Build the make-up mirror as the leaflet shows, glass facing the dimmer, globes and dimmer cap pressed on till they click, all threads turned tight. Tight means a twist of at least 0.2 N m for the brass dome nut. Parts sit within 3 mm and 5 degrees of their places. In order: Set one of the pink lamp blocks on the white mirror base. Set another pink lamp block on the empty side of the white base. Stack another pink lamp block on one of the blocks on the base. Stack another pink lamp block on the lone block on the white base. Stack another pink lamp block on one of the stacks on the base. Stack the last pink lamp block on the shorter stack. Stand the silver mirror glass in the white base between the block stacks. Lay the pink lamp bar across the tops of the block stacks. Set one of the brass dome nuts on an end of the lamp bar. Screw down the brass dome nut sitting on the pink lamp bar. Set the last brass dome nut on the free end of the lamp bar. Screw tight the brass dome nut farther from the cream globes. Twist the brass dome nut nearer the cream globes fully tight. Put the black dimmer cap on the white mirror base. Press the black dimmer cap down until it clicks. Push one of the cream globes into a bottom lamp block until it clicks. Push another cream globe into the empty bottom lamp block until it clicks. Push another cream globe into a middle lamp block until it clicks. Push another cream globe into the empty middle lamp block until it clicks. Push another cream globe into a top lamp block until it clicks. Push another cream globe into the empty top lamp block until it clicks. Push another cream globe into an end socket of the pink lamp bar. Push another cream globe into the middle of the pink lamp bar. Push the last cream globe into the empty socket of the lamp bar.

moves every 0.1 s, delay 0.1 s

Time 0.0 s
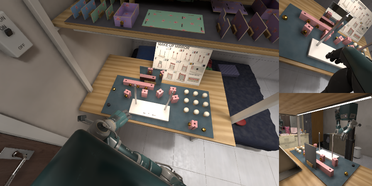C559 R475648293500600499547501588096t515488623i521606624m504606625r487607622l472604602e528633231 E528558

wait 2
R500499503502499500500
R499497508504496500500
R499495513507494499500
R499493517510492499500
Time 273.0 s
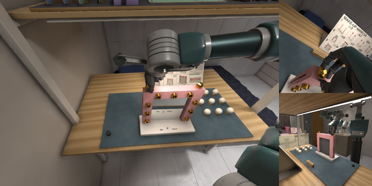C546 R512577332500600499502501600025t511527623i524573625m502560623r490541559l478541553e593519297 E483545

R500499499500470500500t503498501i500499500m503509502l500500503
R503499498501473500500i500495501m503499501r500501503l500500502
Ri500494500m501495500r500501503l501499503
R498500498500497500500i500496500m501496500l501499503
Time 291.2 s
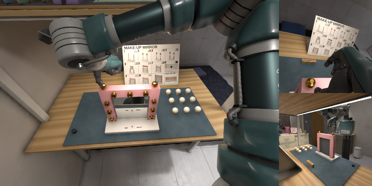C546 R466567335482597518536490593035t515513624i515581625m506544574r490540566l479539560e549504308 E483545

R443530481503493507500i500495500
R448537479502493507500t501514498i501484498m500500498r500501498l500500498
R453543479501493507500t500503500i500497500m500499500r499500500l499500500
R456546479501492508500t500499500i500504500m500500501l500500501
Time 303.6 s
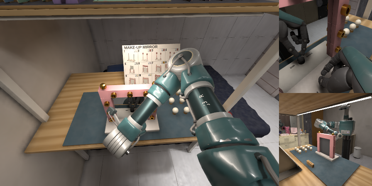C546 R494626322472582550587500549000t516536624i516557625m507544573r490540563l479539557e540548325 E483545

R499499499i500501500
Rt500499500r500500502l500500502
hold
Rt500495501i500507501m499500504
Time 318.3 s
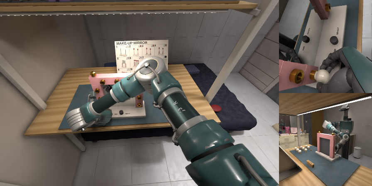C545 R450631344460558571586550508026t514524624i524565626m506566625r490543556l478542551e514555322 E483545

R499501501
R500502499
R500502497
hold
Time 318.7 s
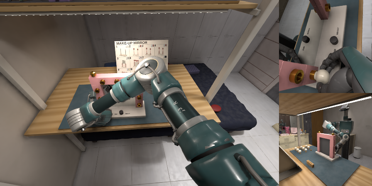C546 R450631344460558572586550508027t515523624i524565626m506565625r490543556l478542551e514555322 E483545

hold
R500501499t502511498i499496499m500496499
R500501500t501504500i500499500m500499500
Rt500499500i500501500m500501500
Rt500499500
Rt500499500i500502500m500502500
R500500497t500499500i500503500m500503500
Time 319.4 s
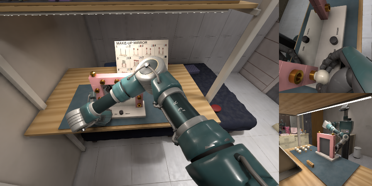C546 R450632344461558571586550508030t515521625i524566626m506566625r490543556l478542551e514555321 E483545

R502497490t500496500i500508500m500507500r500499501l500499501
R506494483500499500500t500490499i500513500m500512500r500499502
R518491478498496499500t500487499i500515499m500514500r500498506l501498505
R532489477495491498500t500492499r500499504l501499504
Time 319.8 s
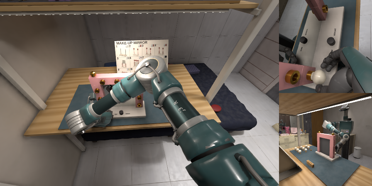C546 R452630339460558571586550508046t515515625i524576626m506576625r490542557l478541552e517553322 E483545

R550489485491485496500t500497500i500505500r500498507l501499506
R561489495488481494500m500502500r500499505
R566487504486478492500l501499504
R565485508486476490500r500500502l500500502
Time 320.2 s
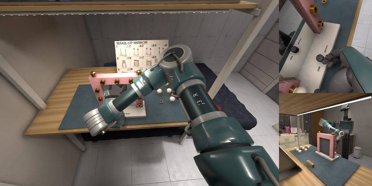C546 R473626334450570551586546521060t515509624i524584626m506583625r490540565l479540558e545543325 E483545

R562481513486475489500l500500501
R558477518486475488500t500501500e578476470
R553474525487473487500e564480467
R549473532488472485500e548485470
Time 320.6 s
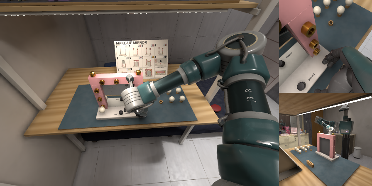C546 R499618339449585517581540543059t515509624i524584626m506584625r490540566l478539559e578532314 E483545

R544474539488471483500e530493480
R540478545488469480500e512502493
R535486551490468478500e496510506
R530494555492469476500e483510514
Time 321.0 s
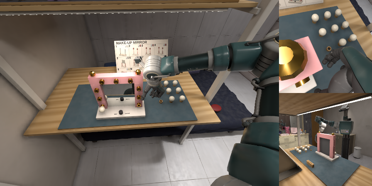C546 R515609354467594488568532566059t515510624i524584626m506584625r490540566l478539559e586530309 E483545

R526502557494469475500
R524507557496470474500
R523511556499471473500e464513520
R524513555501471472500e467519518
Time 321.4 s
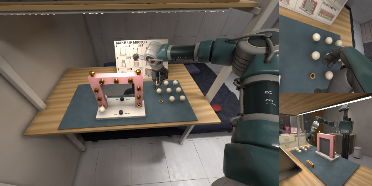C546 R529609377509596472543521588059t515510624i524584626m506584625r490540566l478539559e575533315 E483545

R525516554504472471500e473528516
R525518551506473472500e478529513
R523522543507477476500e486532509
R519524535507481480500e490530505
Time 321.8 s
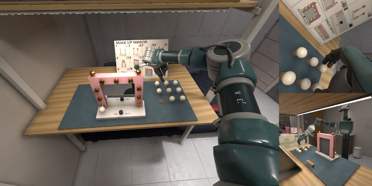C546 R543616403557581490507506600059t515510624i524584626m506584625r490540566l478539559e563546322 E483545

R512524522506488487500
R505519511504493493500
R500511503
R499505499501498499500
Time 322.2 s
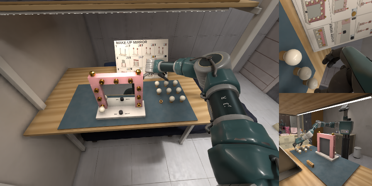C546 R549623412570572504494501600059t515510624i524584626m506584625r490540566l478539559e561552323 E483545

hold
hold
hold
hold
R498499499
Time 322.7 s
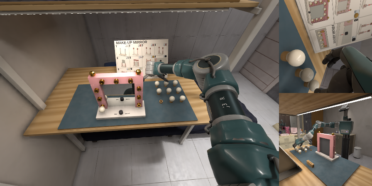C546 R549625412570571506492500600059t515510624i524584626m506584625r490540566l478539559e561553323 E483545

R498499498
hold
hold
hold
R502509499t500505500i500495500m500495500
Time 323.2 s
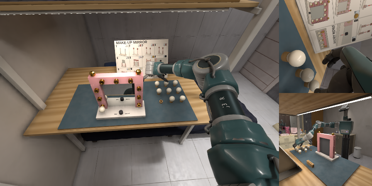C546 R549625412570571506492500600059t515510624i524584626m506584625r490540566l478539559e561553323 E483545

R504520499
R506524498t500505500m500495500
R506520499500500499500t500504500i500495500m500495500
R504513499t500504500i500495500m500495500
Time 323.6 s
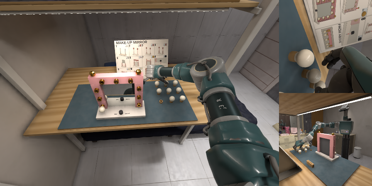C546 R551633412570571505492500600049t515515624i524579626m506579625r490540566l478539559e559558324 E483545

R501507498t500504500i500494500m500495500
R499502498t500504500i500494500m500495500
Rt500504500i500494500m500495500
R499499499t500504500i500494500m500495500
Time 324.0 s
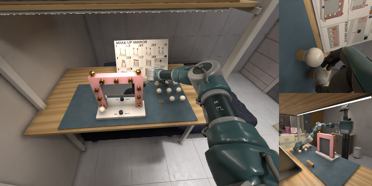C546 R551636412571571505492500600039t515518624i524573626m506573625r490540566l478539559e559559324 E483545

Rt500504500i500494500m500495500
Rt500504500i500494500m500495500
Rt500499500i500498500m500495500
Rt500499500m500495500
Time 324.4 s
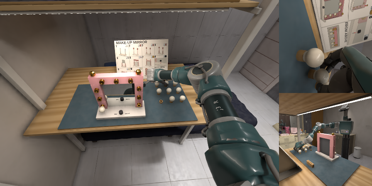C546 R551636412571571505492500600029t515522625i524566626m506566625r490540566l478539559e559559324 E483545

Rm500495500
Rm500495500
R500498498t501506499i499496499m500499499
R500494498t501511498i499494498m500498498r500500498l501500498
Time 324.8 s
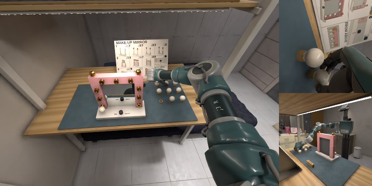C546 R551636412571571506492500600029t515520625i524566626m506562626r490540566l478539559e559559324 E483545

R500488498r500500497
R499479497500501501500m500497499l501500497
R497473494500503503500t500510498r500500497
R491469484499509510500r500500497l500500498
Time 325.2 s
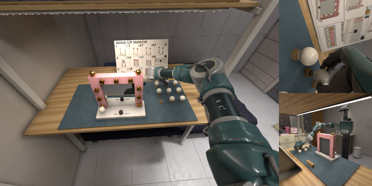C546 R551630412570571505493500600027t515522624i524565625m506563625r490540563l479539557e562554323 E483545

R485471473498516518500i499494499l500500498
R482478467499520522500r500500497l500500498
R482486466500522522500t501511498m500495498l500501498
R481492467501523522500t501513498i499493498r500501497l500501498
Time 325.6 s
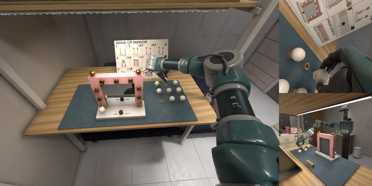C546 R544620401549586490515502599026t514522624i524565626m506563625r490540560l479540554e569548321 E483545

R483495471502523520500i499492498l500501498
R489497481501515512500m500495498r500501498l500501498
R495499492500506505500r500501498
Rt501511498i499493498m500496498l500501499
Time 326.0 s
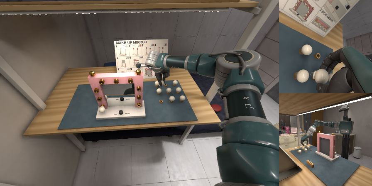C546 R538619391525595483538506592026t514522624i524564626m506562625r490541558l478541552e573547319 E483545

R500500499t501509498i499494498r499501499
Rr499502499
Rm500497499
Ri499495499
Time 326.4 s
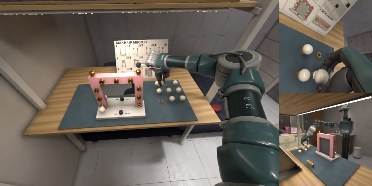C546 R538619391524595482539507592026t514522624i524564625m506562625r490542556l478542551e574547319 E483545

R500499499
hold
hold
R493499488502510507500
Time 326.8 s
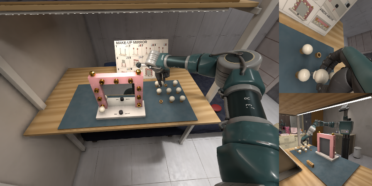C546 R538619391524595482539507592026t514522624i524565626m506563625r490543556l478542551e574547319 E483545

R487499478504520515500
R485499473505524518500
R486500474506524517500t502511498i499494498
R487501475506523516500t501510498
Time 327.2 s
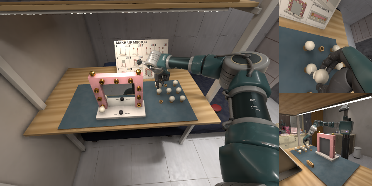C546 R533619383500599484560512579026t514522624i524565626m506563625r490543556l478542551e580549316 E483545

R488502475506522516500
R490502474506522515500e517502490
R492502472507521514500
R492502471507520513500
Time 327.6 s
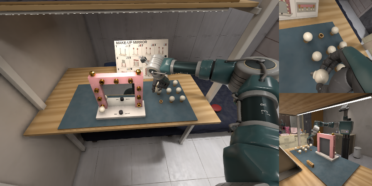C546 R528620374478597495577521560026t515522624i524564625m506562625r490543556l478542551e585550313 E483545

R492503471508519513500
R492504471508518512500
R492504471509517510500
R490504472509517509500
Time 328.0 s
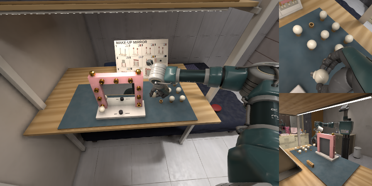C546 R524621363461591515586530540026t515522624i524564625m506562625r490543556l478542551e592552309 E483545

R488505472509516507500
R486506472510515505500
R484508471511514504500
R481509472512513502500
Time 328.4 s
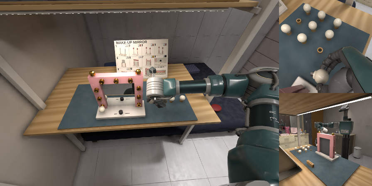C546 R519623351459582539591535523026t515522624i524564625m506562625r490543556l478542551e591556310 E483545

R478510473512513500500
R474512474512513497500e454518525
R471513477512512496500e443514526
R474511488511509496500e446505521
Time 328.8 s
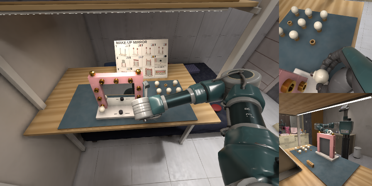C546 R510628341469574559594531511026t515522624i524564625m506562625r490543556l478542551e572563320 E483545

R480507498508506496500e458498514
R490503503504503497500e475494507
R496501503e488492503
Re497493501
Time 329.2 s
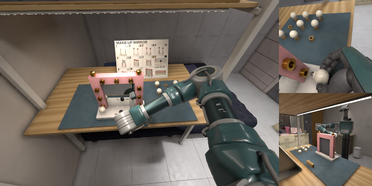C546 R504631340477569569596525507026t515522624i524564625m506562625r490543556l478542551e560563324 E483545

hold
hold
hold
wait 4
R499501501502499500500
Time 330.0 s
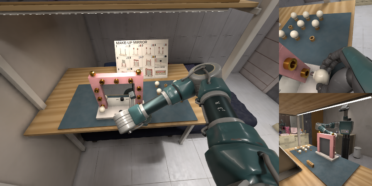C546 R504631341477569568596525507026t515522624i524564625m506562625r490543556l478542551e559561324 E483545

R499502502504498500500
R500503503506496500500
R500503504507495501500
R500503504506496501500
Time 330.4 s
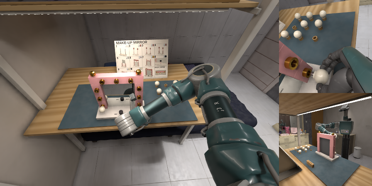C546 R504632343474565572596525513026t515522624i524564625m506562625r490543556l478542551e559561324 E483545

R500503504505497500500
R499501504
R499500503
R499499503
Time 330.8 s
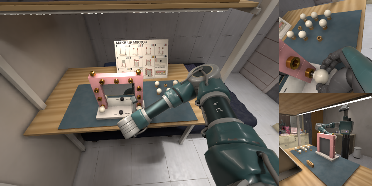C546 R503633345471560574595525517026t515522624i524564625m506563625r490543556l478542551e559562324 E483545

R500499502
R499499501
hold
hold
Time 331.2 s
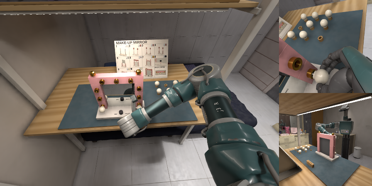C546 R503632346471561574595525517026t515522624i524564625m506563625r490543556l478542551e559562324 E483545

hold
R500500500
R499500502
R499499503
R499499503
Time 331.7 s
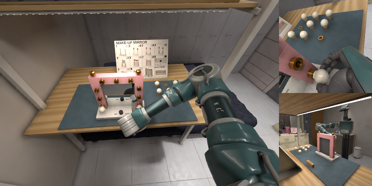C546 R503632347471560574595525517026t515522624i524564625m506562625r490543556l478542551e560562324 E483545

R499500503
R499500504t501511498
R499500504t502513498
R499500504t502514497i499494499m499496499
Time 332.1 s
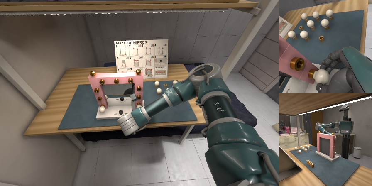C545 R503632348471561574595525517026t514522624i524564625m506562624r490543556l478542551e560561324 E483545

R499500503
R500500501
R500501499
R500501497
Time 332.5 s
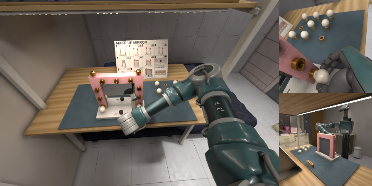C546 R503632348471560574595525518025t514522624i524564626m505562624r490543556l478542551e560561324 E483545

hold
R500501497
hold
hold
hold
Ri499492497
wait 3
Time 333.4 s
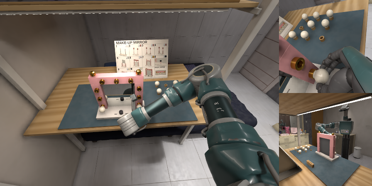C546 R503632347471560574595525518025t515523624i524564625m505562625r490543556l478542551e560562324 E483545

R500501498t500507499i499496499m500499500
R500501499t500501500i500499500m500499500
Rt500499500i500501500m500501500
Rt500498500i500502500m500502500
R500500499t500498500i500502500m500503500
R501499497t500498500i500503500m500503500
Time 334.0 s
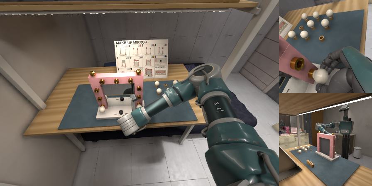C546 R503633347471561574595525517030t515520624i525566625m505563625r490543556l478542551e560562324 E483545

R502496490t500493500i500510500m500512500r500499502l500499501
R505493483499501500500t500488500i499515500m500517500r500498506l501498505
R513487479493506502500i499514500m501517501r500499504l500499503
R522483480486512503500t500495500r501497504l501498505e523480495
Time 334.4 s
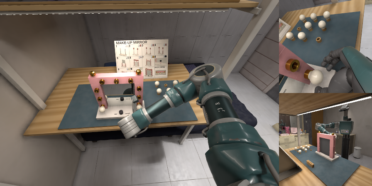C546 R506630342473563573596526513055t515510624i524580626m506579625r490541560l478540555e563561323 E483545

R531481492479519505500i500504500r500498504l501499504
R536481507473524508500t500501500l501499504
R539482520471527510500t500501500r500500502e546480479
R539484529472528511500r500500502
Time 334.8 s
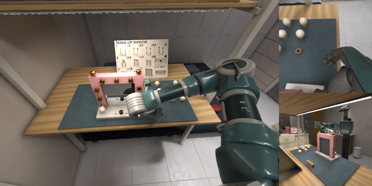C546 R521623343486584553590533472059t515509624i524584626m506583626r490539564l479539559e579552317 E483545

R537485536473529511500r500501502l500500501
R536487541473529512500
R533487541476529513500
R530488540479530513500
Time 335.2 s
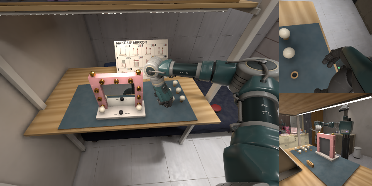C546 R534619356487596526567528432059t515510624i524584626m506583626r490540566l478539560e585550314 E483545

R528486535482531515500
R527485530485532517500
R527483523490533519500
R525483517494535519500
